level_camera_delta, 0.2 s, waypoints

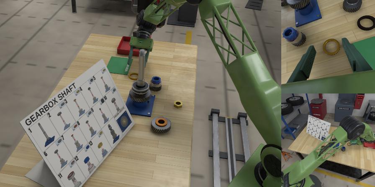R 12 831 1355, -20 64 -74, -97 0 25, 66. Base. Camera 1772, 2 60 80, 100 -4 0

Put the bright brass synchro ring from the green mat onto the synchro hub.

R498509495500500500503 B500500500
